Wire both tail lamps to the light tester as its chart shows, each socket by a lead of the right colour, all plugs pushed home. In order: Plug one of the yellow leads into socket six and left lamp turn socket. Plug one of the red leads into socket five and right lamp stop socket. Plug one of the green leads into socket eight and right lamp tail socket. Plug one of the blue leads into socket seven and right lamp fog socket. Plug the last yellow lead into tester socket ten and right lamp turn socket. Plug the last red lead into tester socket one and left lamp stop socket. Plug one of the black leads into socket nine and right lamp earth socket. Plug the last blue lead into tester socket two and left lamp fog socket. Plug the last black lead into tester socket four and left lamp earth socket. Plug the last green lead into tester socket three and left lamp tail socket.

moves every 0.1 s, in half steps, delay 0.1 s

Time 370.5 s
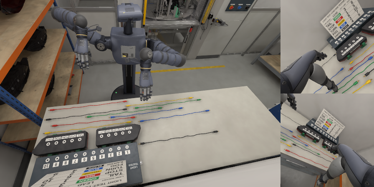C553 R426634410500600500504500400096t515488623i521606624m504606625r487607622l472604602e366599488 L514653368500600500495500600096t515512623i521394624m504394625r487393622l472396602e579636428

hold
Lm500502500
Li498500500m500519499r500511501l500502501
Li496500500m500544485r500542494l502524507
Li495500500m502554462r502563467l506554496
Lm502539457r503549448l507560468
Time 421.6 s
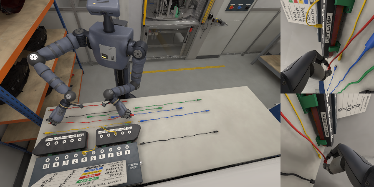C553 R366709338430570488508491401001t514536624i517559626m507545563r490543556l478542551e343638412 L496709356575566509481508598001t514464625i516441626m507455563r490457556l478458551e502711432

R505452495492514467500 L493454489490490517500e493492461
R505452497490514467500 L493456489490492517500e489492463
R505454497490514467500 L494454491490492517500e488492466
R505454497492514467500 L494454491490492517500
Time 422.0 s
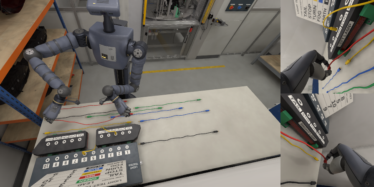C553 R368700337449585489494483402001t514536624i517559626m507545563r490543556l478542551e337634417 L494700354565576508474513596001t514464625i517441626m507455563r490457556l478458551e500710424

R503454497492512467500 L493454489490490517500
R505456497492512467500 L492456492490490517500e461488480
R505456497492514467500 L491456490488492517500e458488485
R505456497493514469500 L489458486488492517500e459486483
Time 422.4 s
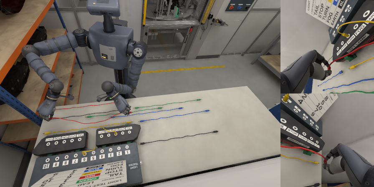C553 R370690336471595487480481404001t514536624i517559626m507545563r490543556l478542551e333632422 L492690352553584505465516592001t514464625i517441626m507455563r490457556l478458551e494707418

R507460496491512471500 L491470488491494512500e472488484
R511468495492510473500 L497486495
R509478496495508479500
hold
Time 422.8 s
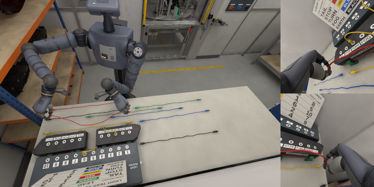C553 R372682335490598483467481407001t514536624i517559626m507545563r490543556l478542551e331631426 L490685350547588503461518590001t514464625i517441626m507455563r490457556l478458551e488705415

R502498500
hold
hold
hold
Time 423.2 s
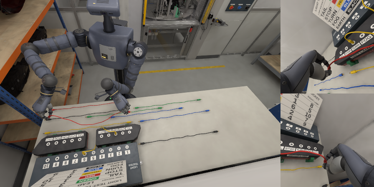C553 R373682335492598483466481408001t514536624i517559626m507545563r490543556l478542551e330631426 L490685350547588502461518590001t514464625i517441626m507455563r490457556l478458551e488705415

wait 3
Lt502491497
hold
hold
L500500500
hold
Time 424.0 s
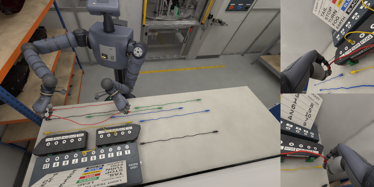C553 R373682335492598483466481408001t514536624i517559626m507545563r490543556l478542551e330631426 L490685350547588502461518590001t514464624i517441626m507455563r490457556l478458551e488705415

hold
Rt501509498i500492498m500499501
hold
L500500498499500502500
R504498499499500496500 L498498484497502507500e503496487
R507498496498502492500 L495496468496504511500e512492473
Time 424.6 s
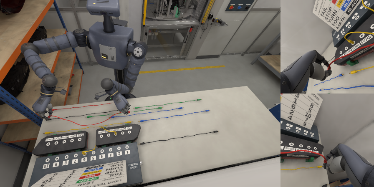C553 R373682335492598483466481408001t514536625i516559626m507544564r490543556l478542551e330631426 L490685349547588502461519590001t514464624i517441626m507455563r490457556l478458551e488705415

R515496493497506488500 L491494445492508520500e525488455
R520494489496508484500 L488492423490512527500e534482443
R524492488495508481500 L486490413489514531500t502490497e536478440
R524492488493508479500 L480490414487510534500t503488496i501511496e520478452
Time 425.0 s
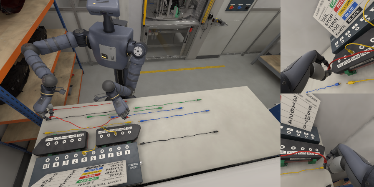C553 R376681334500598481461483410000t514536625i516559626m507544564r490543556l478542551e331631425 L488684338534594495463518591001t514464624i517441626m507455563r490457556l478458551e493702406

R522494491494508481500 L469490421485502532500t502486496i501513496e507478461
R522496491496506482500 L459490429484494530500t503485495i502514495m500500499e497478468
R522498491496506482500 L449490438484486528500t503483494i503516494e489476470
R522500491496506482500 L440492444484480528500t502482493i503518493e488474468
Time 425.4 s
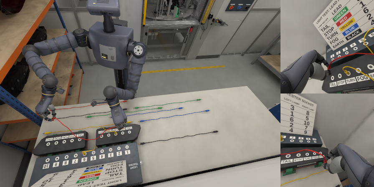C553 R382679331513596477454485413000t514536625i516559626m507544564r490543556l478542551e332633424 L480682320511598486461518590000t515463624i516441626m507455563r490457556l478458551e495697396

R522500491496506482500 L438494447484476528500e486474468
R522500489496508482500 L441494448486476528500e485472469
R522500489494508483500 L439492448485478526500e486468468
R522500491494506483500 L439494448485476526500e492464465
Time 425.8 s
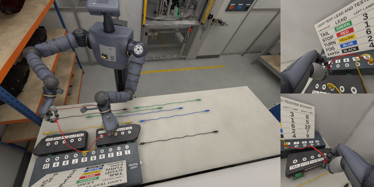C553 R387679328524593473447489416000t514536625i515560626m507544564r490543556l478542551e333636423 L466681307494597475443517580000t515463624i516441626m507455563r490457556l478458551e491691389

R521500491496506482500 L441496448486476528500e492462465
R520500487496506482500 L447498449484476528500e491464469
R518504481496508482500 L459508456484476528500e497474478
R515508476496508482500 L475522463486478528500e496490493
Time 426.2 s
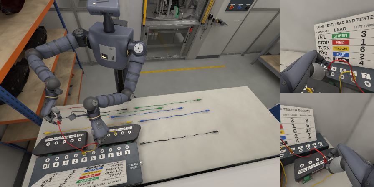C553 R392679326535588468442494419000t514536625i515560626m507544564r490543556l478542551e334638421 L453680295481591463426511566000t515463624i516441626m507455563r490457556l478458551e489682381

R510512473494506483500 L491536469487480525500e497506507
R506512474494506483500 L501544477489482523500e508512508
R503510479497506488500i502490497 L503544487491486516500t502488496i502513496e515512505
R501506487499504494500 L501538496494492510500t501492498i501509498e513512505
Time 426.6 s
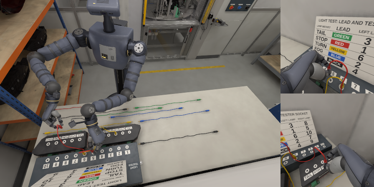C553 R395681320545581463437499422000t514536625i515560626m507544564r490543556l478542551e337642419 L449686288471582451415502553000t515463624i516441626m507455563r490457556l478458551e489682381

L495528505e508510506
R500500500500500498500 L488516511m500500501e505504503
L485506516500500500500e504500499
L487502515t502490497i502511496e501500498
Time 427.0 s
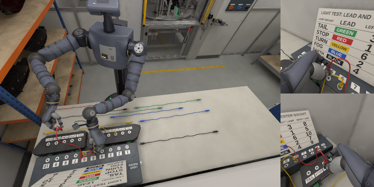C553 R395682318546580462436500423000t514536625i516559626m507544564r490543556l478542551e337643419 L448693288469579448413499550001t514464625i516441626m507455563r490457556l478458551e491684382

L488500511
L494500508
hold
L499500502
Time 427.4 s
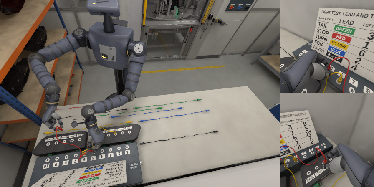C553 R395682318547580462436500423000t514536625i516559626m507544564r490543556l478542551e337644419 L446693291469579448413499550001t515464625i516441626m507455563r490457556l478458551e491684382

hold
hold
L500504500
L500506500
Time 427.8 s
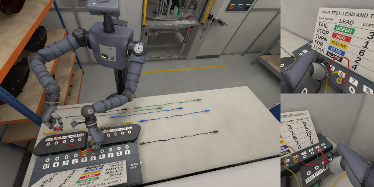C553 R395682318547580462436500423000t514536625i516559626m507544564r490543556l478542551e337644419 L445693291469580448413499550001t515464625i516441626m507455563r490457556l478458551e491684382

L500510500
L500512500
L500512500
L500508500
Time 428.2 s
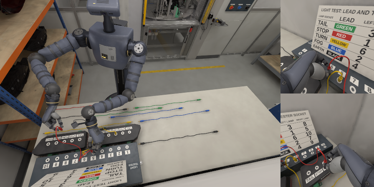C553 R395682318547580462436500423000t514536625i516559626m507544564r490543556l478542551e337644419 L445696291469580448413499550001t515464625i516441626m507455563r490457556l478458551e491685383

hold
hold
L500504500t501488496i502512496l500500501
L500508500t502483494i503517494
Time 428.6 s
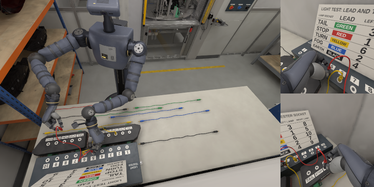C553 R395682318547580462436500423000t514536625i516559626m507544564r490543556l478542551e337644419 L445696291469580448413499550001t515464625i516441626m507455563r490457556l478458551e491685383

L500514500t502481493i503519493
L500518500t502478492i503523491l501500499
L502522500t503475489i504526488
L502524500t503471487i503529485m500500499
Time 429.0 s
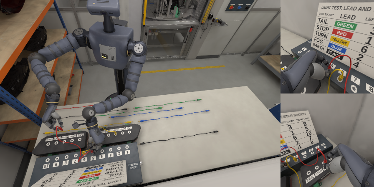C553 R395682318547580461436500423000t514536625i516559626m507544564r490543556l478542551e337644419 L445698291469579447413499550000t516463624i520442626m507455563r490457556l478458551e492686384

L501528498t503468485i502532483
L501532498t504466483i506535481
L500534498t504464481i506536479
L500536498
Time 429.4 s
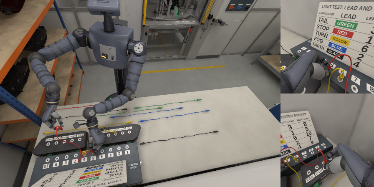C553 R395682319547580461436500423000t514536625i516559626m507544564r490543556l478542551e337644419 L445700291469579447413500550000t516463624i516442626m507455563r490457556l479458551e492687384

Li507536480
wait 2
L501524498
L501518498504500499500t504465482i507536480l499500500
L500510498502500500500t503473488i505527487m500500502r500501502l500501501
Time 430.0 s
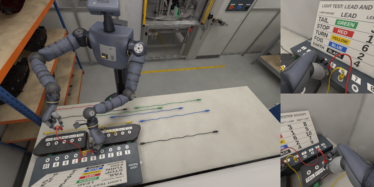C553 R395682319547580461436500423000t514536625i516559626m507544564r490543556l478542551e337644419 L445700291469578446413500550000t516462624i517442626m507455563r490457556l479458551e492687385

L500500500t500491496i501510495m500501506r500503504l500501503
L500496500500500500500t500504500i500498500m500503508r500502508l501503506e505496495
L500494500t500506500i500496500m500501508l501502507
L503486503t500506500r500500504
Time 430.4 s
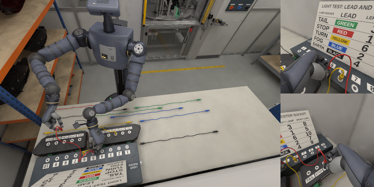C553 R395682318547580462436500423000t514536625i516559626m507544564r490543556l478542551e337644419 L445700291469579446413500550001t515464624i516441625m507457568r490460561l478460554e492687384

L504478509i499498500m499499503r500500502
R503502497 L508464517t500501500r500500502
R510506491 L508452525501500498500m500500501
R527516482 L505442540504504493500t500499500m500500501
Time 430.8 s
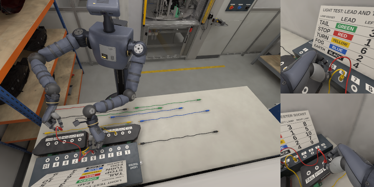C553 R395682318547580462436500423000t514536625i516559626m507544564r490543556l478542551e338644418 L446695293469578446413500550008t515470624i515437626m506456573r490460566l479461559e493687384

R541526474 L500440555507506488500
R542538468e539516464 L497452568509508486500e503498497
R536546467e538518469 L495468575509510486500e504502501
R521546477t502509497 L496482561507508488500
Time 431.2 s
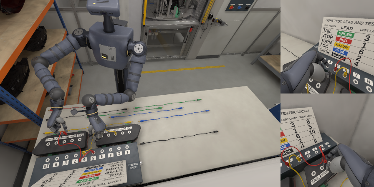C553 R402688312547580462436501423000t514536625i516559626m507544564r490543556l478542551e344647412 L447683305473583451416504554007t515469624i515437626m506456574r490460566l479461559e494686383

R511540487t502511496i502488496m500500499 L497492542504504491500
R503526493t501509497i501490496 L497498521503502495500
R500514498t501508498i501491497
R500506500
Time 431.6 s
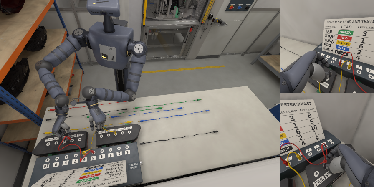C553 R405696308547580462436501423000t514536624i516559626m507544563r490543556l478542551e349651409 L446680315477586455418508557007t515469624i515437626m506456574r490460566l479461559e494687384

Rm500500501
hold
hold
hold
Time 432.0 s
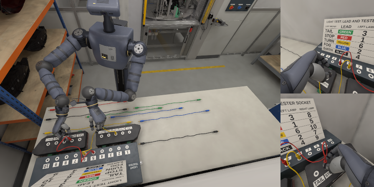C553 R406697308547580462436500423001t514536625i516559626m507544564r490543556l478542551e349651409 L446680315477586455418508557007t515469624i515437626m506456574r490460566l479461559e494687384

R500502500
R500506500
R500510502
R500512502
R500512500
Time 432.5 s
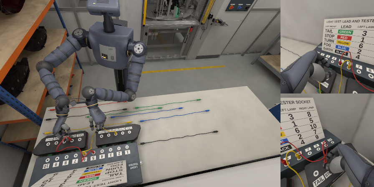C553 R405698308547580462436500423001t514536625i516559626m507544564r490543556l478542551e349652410 L446680314477586455418508557007t515469624i515437626m506456574r490460566l479461559e494687384

R500508500
R500504500
hold
hold
